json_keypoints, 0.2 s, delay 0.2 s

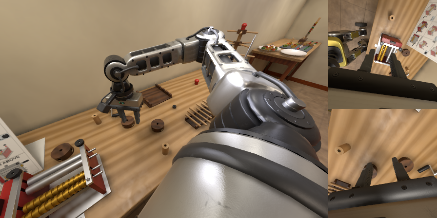R 379 -222 996, 0 1 -100, 87 49 0, 47. L 359 215 1267, 0 0 -100, 98 -17 0, 37. Base. Head -52 42. Camera 91 -66 1325, 45 -59 -67, -79 -61 0
{"right": {"points": [379.4, -223.1, 1115.6, 349.7, -238.4, 995.6, 408.1, -205.4, 995.7]}, "left": {"points": [359.0, 214.9, 1386.7, 387.2, 209.9, 1266.8, 331.3, 219.8, 1266.6]}, "base": [0.0, 0.0, 0.000], "head": [-0.915, 0.734]}

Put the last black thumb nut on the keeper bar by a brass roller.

{"right": {"points": [376.3, -330.6, 1092.9, 343.9, -340.7, 973.0, 407.6, -319.6, 972.8]}, "left": {"points": [358.8, 214.7, 1386.8, 387.0, 209.8, 1266.9, 331.0, 219.7, 1266.8]}, "head": [-0.913, 0.735]}
